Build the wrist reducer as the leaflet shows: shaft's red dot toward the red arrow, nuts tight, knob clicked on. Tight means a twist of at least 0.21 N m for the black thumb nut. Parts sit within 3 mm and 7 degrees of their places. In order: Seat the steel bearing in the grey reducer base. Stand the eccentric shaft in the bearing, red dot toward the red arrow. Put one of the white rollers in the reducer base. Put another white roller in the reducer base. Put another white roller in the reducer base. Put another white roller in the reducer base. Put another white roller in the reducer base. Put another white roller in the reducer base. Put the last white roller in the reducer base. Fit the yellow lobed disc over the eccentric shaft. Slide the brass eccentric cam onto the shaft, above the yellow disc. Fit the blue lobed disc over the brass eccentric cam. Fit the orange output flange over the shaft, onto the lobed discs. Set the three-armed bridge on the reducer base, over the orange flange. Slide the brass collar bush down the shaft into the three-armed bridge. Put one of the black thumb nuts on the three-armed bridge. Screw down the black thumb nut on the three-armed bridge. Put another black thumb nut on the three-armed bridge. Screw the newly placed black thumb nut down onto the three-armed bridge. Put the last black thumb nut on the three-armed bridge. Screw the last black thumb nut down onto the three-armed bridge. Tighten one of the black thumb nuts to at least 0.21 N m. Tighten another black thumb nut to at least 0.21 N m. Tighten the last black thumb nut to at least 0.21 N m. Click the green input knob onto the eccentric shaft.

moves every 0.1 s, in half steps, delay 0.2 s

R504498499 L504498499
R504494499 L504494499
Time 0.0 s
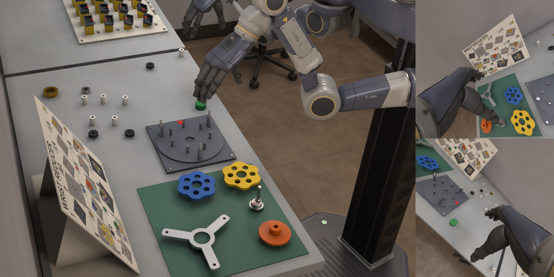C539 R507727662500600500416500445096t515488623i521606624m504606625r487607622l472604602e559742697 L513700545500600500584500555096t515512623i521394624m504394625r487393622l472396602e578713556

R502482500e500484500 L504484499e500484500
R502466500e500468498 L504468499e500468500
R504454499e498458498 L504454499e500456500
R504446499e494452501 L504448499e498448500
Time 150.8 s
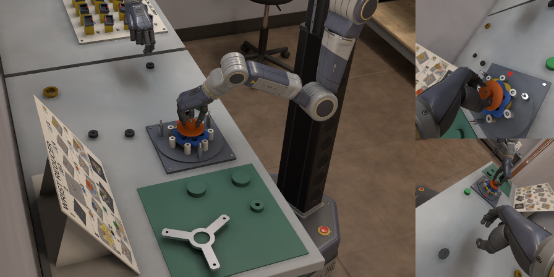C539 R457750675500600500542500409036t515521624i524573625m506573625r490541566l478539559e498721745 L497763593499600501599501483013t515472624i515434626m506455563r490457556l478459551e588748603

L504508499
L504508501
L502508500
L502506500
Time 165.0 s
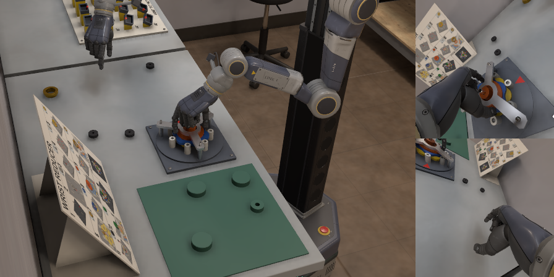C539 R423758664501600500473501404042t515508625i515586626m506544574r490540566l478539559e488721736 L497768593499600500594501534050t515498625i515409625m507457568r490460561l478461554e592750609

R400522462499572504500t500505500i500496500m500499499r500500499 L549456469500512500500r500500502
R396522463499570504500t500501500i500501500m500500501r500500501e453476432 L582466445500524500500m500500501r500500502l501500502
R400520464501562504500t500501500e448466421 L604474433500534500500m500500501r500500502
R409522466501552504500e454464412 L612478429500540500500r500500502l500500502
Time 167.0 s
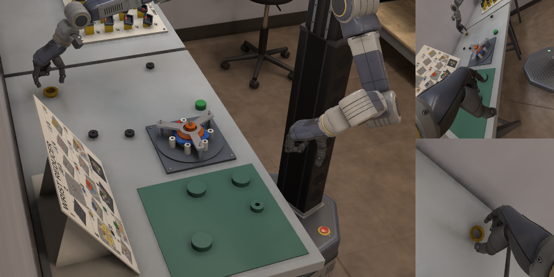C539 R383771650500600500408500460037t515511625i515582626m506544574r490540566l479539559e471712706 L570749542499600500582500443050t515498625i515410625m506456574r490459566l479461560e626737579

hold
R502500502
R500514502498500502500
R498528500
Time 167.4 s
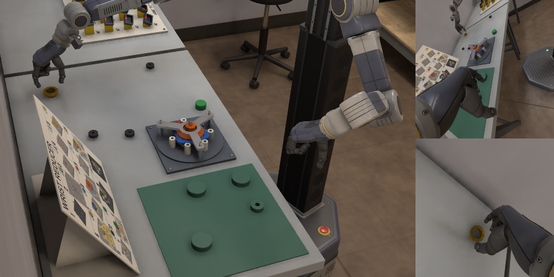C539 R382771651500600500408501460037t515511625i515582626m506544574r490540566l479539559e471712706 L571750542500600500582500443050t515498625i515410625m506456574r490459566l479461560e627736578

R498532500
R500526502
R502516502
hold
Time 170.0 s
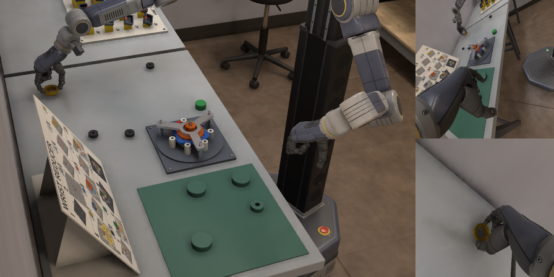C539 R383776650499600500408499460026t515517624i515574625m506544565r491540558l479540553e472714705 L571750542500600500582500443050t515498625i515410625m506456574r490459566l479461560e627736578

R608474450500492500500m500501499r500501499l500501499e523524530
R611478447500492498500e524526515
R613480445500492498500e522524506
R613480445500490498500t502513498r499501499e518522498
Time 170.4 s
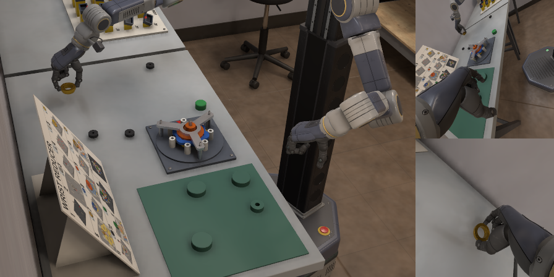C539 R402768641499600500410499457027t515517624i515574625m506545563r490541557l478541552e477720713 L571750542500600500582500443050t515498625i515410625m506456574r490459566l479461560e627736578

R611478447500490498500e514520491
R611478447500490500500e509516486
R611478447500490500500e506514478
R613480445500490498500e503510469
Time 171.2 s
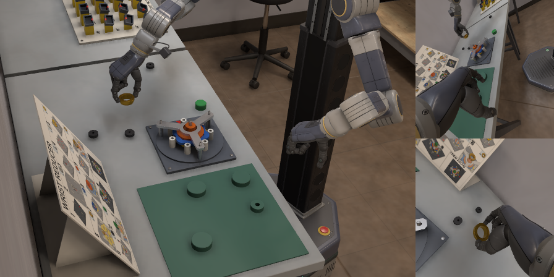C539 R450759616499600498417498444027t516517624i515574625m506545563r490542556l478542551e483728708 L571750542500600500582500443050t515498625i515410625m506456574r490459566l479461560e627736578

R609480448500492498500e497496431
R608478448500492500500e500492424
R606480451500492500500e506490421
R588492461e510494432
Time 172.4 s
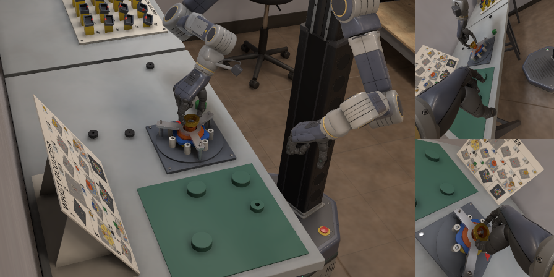C539 R496759593500600498424499435027t516517624i515574625m506545563r490542556l478542551e486730681 L571750542500600500582500443050t515498625i515410625m506456574r490459566l479461560e627736578

hold
R499500504
hold
R499498504
hold
Rt500513498r500501500
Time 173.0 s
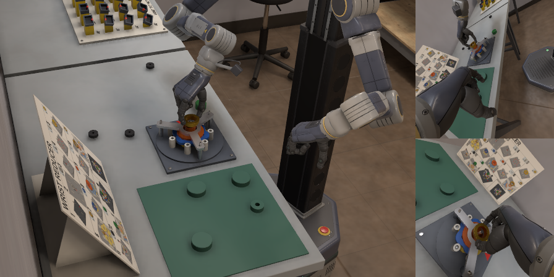C539 R496759593500600498424499435027t516517624i515574625m506545563r490542556l478542551e486730681 L571750542500600500582500443050t515498625i515410625m506456574r490459566l479461560e627736578

hold
R498502502
R497504503
R497506503
R498508502
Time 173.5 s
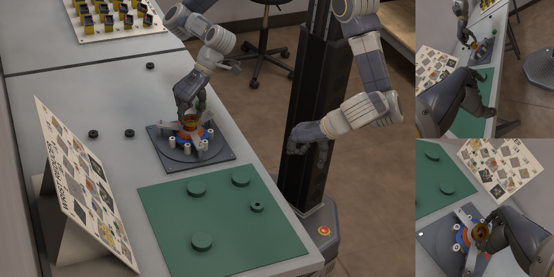C539 R496760593500600498424499435027t516517624i516574625m506545563r490543556l478542551e486730681 L571750542500600500582500443050t515498625i515410625m506456574r490459566l479461560e627736578

R500510502
R500508502
R499508504
R499508504
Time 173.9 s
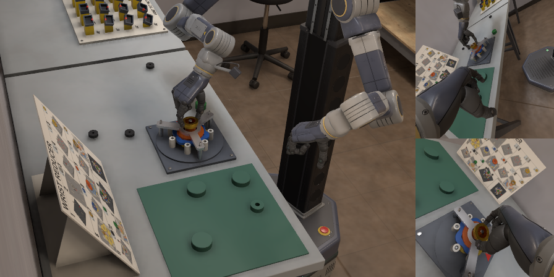C539 R496762593500600498424499435027t516517624i516574625m506545563r490543556l478542551e487731682 L571750542500600500582500443050t515498625i515410625m506456574r490459566l479461560e627736578

R501510504
R500508502
R500504502
hold
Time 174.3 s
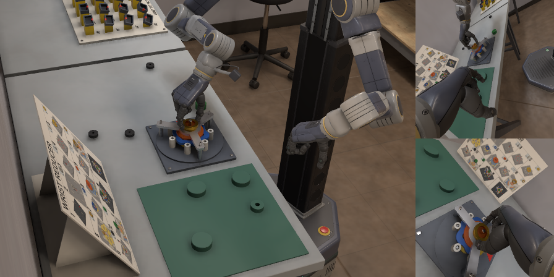C539 R496764593500600498424499435027t516517624i516574625m506545563r490543556l478542551e488732683 L571750542500600500582500443050t515498625i515410625m506456574r490459566l479461560e627736578

hold
R501500504t500510499i501490499
R501502504t500503500i500497500
Rt500499500i500501500e493494497
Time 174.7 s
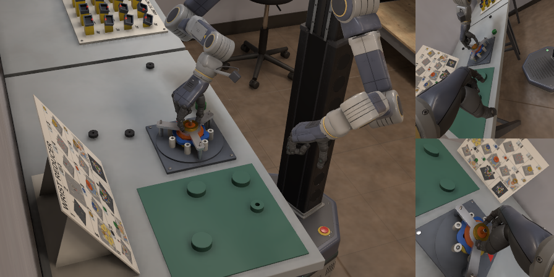C539 R496765593500600498424499435027t515517624i516574625m506545563r490543556l478542551e488732683 L571750542500600500582500443050t515498625i515410625m506456574r490459566l479461560e627736578

Rt500497500i500501500
R498502502t500496500i500502500
Rt500495500i500503500
R501498504t500493500i500506500m500499505r500498503l500500503
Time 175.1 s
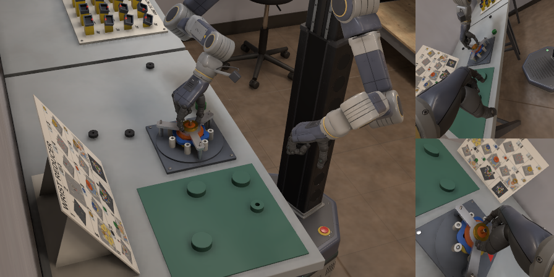C539 R496765593500600498424499435029t516516624i515576626m506545563r490543556l478542551e487731683 L571750542500600500582500443050t515498625i515410625m506456574r490459566l479461560e627736578

R501492504t499493500m500500506r500499503l500499503
R493474504t499496500m500500506r500498506l501498506
R479460507500496500500t499500500m500500506r500500504l500499503
R438478515502484500500t500502500m500499505r500500504l500500503
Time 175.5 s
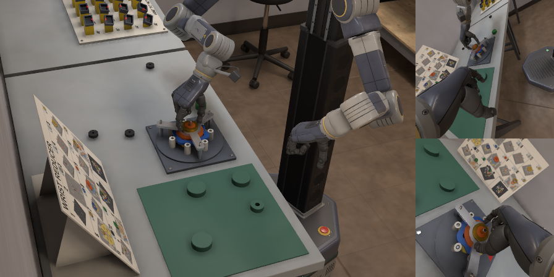C539 R496764593500600498424499435038t515510624i515581626m506544567r490542559l478541553e487731683 L571750542500600500582500443050t515498625i515410625m506456574r490459566l479461560e627736578

R399508524502474500500r500500502l500500502
R377524527500468500500r500500502e474484577
R374530525500464502500r500500502e471474566
R379530518500466502500l501500501e473470545
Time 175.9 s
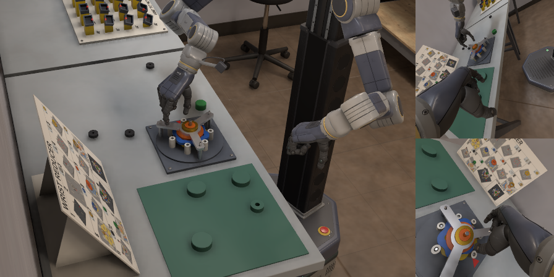C539 R483761596500600500431500427037t515510624i515582626m506544574r490541564l478540558e483729690 L571750542500600500582500443050t515498625i515410625m506456574r490459566l479461560e627736578

R390528511498472500500r500499501e477470525
R424530508498482500500r500499501l500499501
R462534506l500499501
R488522503500498500500
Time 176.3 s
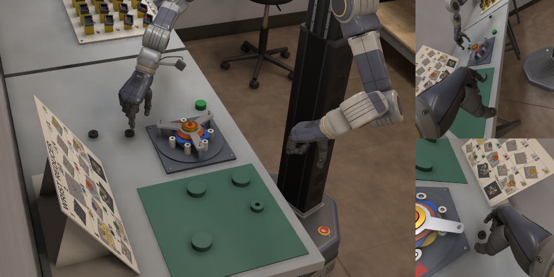C539 R456767600500600500452500412037t515511624i515582626m506544574r490541566l479540559e477722701 L571750542500600500582500443050t515498625i515410625m506456574r490459566l479461560e627736578

R498506502
hold
hold
hold
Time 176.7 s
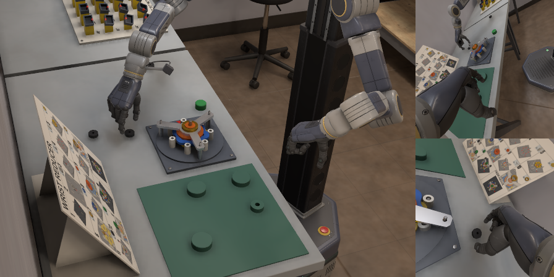C539 R451772601500600500455500411037t515511624i515582626m506544574r490540566l478539560e477722701 L571750542500600500582500443050t515498625i515410625m506456574r490459566l479461560e627736578

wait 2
R502500500
hold
R502498502
hold
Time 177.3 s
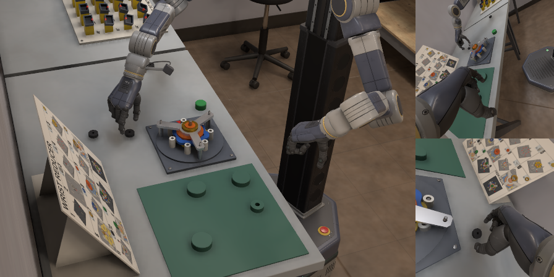C539 R451772600500600500455500411037t515511624i515582626m506544574r490540566l478539560e477722701 L571750542500600500582500443050t515498625i515410625m506456574r490459566l479461560e627736578

hold
R500514502t500505500i500496500
R500528502
R502532502t500505500i500495500
R500530502t500504500i500495500
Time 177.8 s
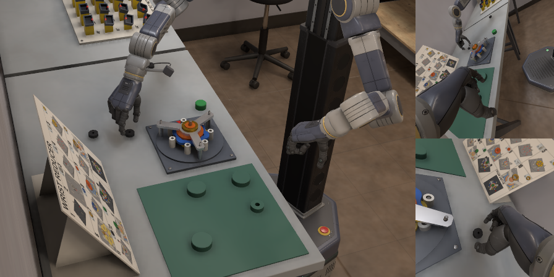C539 R451775600500600500455500411034t515513624i515580626m506544574r490540566l478539560e477723701 L571750542500600500582500443050t515498625i515410625m506456574r490459566l479461560e627736578

R500516502t500504500
Rt500499500i500499500
Rt500504500i500494499r500500499l500500499
Rt500502500i500499500r501500500
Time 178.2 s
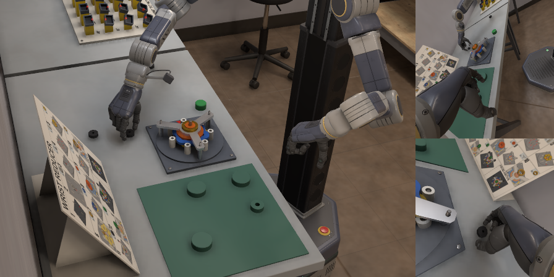C539 R451780600500600500455500411027t515517624i515575626m506544574r490540566l478539560e479725700 L571750542500600500582500443050t515498625i515410625m506456574r490459566l479461560e627736578

Rt500504499i500496499r500500499
Rt500504500i500496500r500500501l501500500
Rt500504500
Ri500497500
Rt500504500i500496500
hold
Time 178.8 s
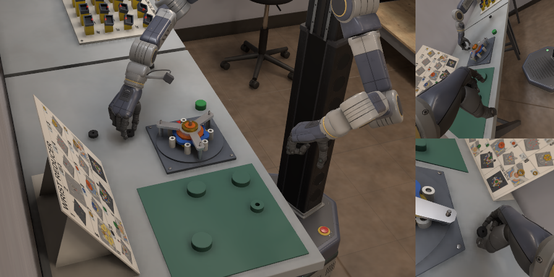C539 R451780600500600500455500411017t515524624i516568625m506544574r490540567l479539559e479725700 L571750542500600500582500443050t515498625i515410625m506456574r490459566l479461560e627736578

Rt500504500i500496500
Rt500502500i500498500r500500499
Rt500506498i500494498m500500499r500500498l500501499
R500500502t500510497i501490497m500500497r500500497l500500497
Ri501490497r500500497
Rt501511498i502490497m500500497r500500497l501500497
R502496502t501510498m500500497r500500497
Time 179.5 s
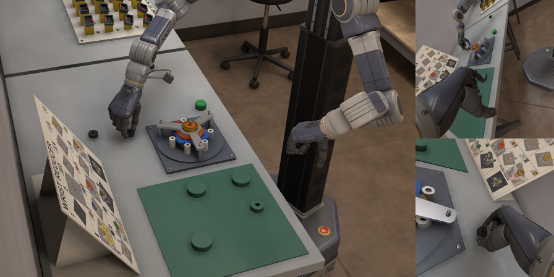C539 R451780600500600500455500411013t515526624i515566625m506544572r490540565l479539558e479725700 L571750542500600500582500443050t515498625i515410625m506456574r490459566l479461560e627736578

R502476502m500500497r500500497l501501498
R504452501498498500500i501490498m500500497r500500497l500500498
R518432500498492500500e480476504
R535422499500486500500m500500497r500501497l500500498e476468503
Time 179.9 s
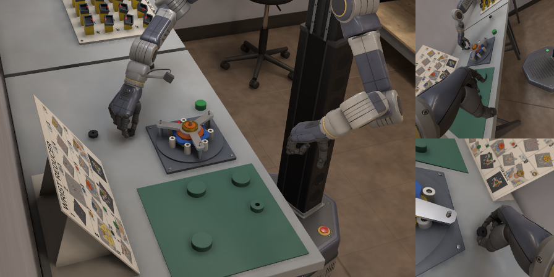C539 R451778600500600500455500411013t515526624i516565625m506544569r490540561l479540555e479725701 L571750542500600500582500443050t515498625i515410625m506456574r490459566l479461560e627736578

R554430496502478500500
R572446493500472500500m500500497l500501499
R580462491500470500500m500501498r499501499l500501499
R576474492502474500500
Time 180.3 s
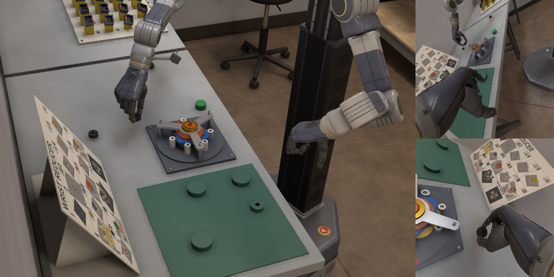C539 R458762599500600500465500406013t515526624i516565625m506544565r491541558l479540552e475719702 L571750542500600500582500443050t515498625i515410625m506456574r490459566l479461560e627736578

R554496494500484500500
R528516498500492500500r500501499l500501499
R510516500
hold
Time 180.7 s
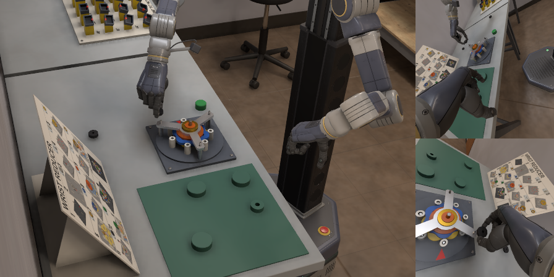C539 R474757597499600500482500402013t515526624i516565625m506545563r490541557l479541551e474719700 L571750542500600500582500443050t515498625i515410625m506456574r490459566l479461560e627736578

hold
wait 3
R499498504
hold
hold
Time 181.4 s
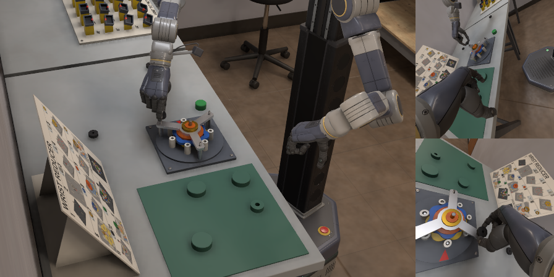C539 R475759597499600500483500401013t515526624i516565625m506545563r490542556l478542551e475720700 L571750542500600500582500443050t515498625i515410625m506456574r490459566l479461560e627736578

hold
R500502502
R502504500
R502506500
R500508500
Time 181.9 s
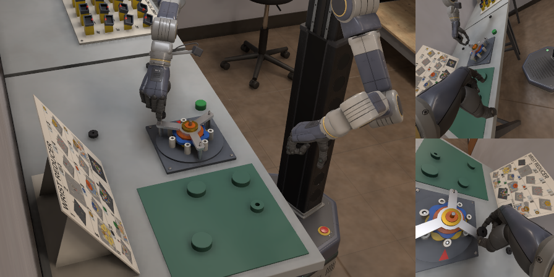C539 R475759597499600500483500401013t515526624i516565625m506545563r490542556l478542551e475720700 L571750542500600500582500443050t515498625i515410625m506456574r490459566l479461560e627736578

R500510502
R500508502e498498500
R500508502
R500508502
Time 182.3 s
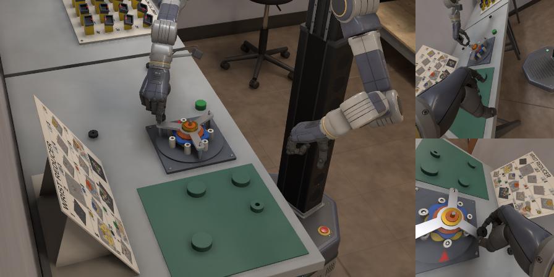C539 R475761596499600500484500401013t515526624i516565625m506545563r490542556l478542551e476721700 L571750542500600500582500443050t515498625i515410625m506456574r490459566l479461560e627736578

R500506502
hold
hold
Rt501505499i500495499
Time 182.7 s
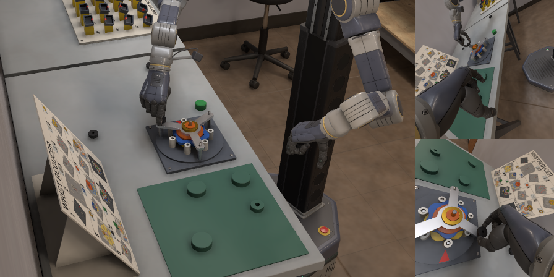C539 R475763596499600500483500401013t515526624i516565625m506545563r490542556l478542551e476721700 L571750542500600500582500443050t515498625i515410625m506456574r490459566l479461560e627736578

Rt500499500i500499500
Rt500498500i500501500
Rt500498500i500503500
R501500504t500497500i500504500
Rt500493500i500509500m500499503r500499502l500499501
Rt500485500i500515500m500500506r500497503l501498505
Rt500488500i500513500m500500506r500499506l500499504
Rm500500506r500500504l501498504
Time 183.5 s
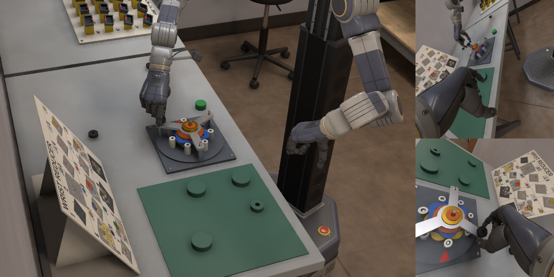C539 R475763596499600500483500401021t515521624i516571626m506544564r490542556l478541551e476721700 L571750542500600500582500443050t515498625i515410625m506456574r490459566l479461560e627736578

Rm500499505r500500503l500499504
Rr500500502l501500504
Ri499500500m500500502r500500502
R502500510r500500502
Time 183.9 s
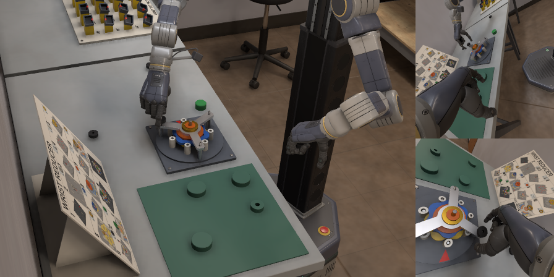C539 R475763596499600500483500401039t515510624i516584626m506544572r490540562l479539557e476721700 L571750542500600500582500443050t515498625i515410625m506456574r490459566l479461560e627736578

R505498522r500500502l500500501
R506498527500500498500r500500502
R504498528
R495500526
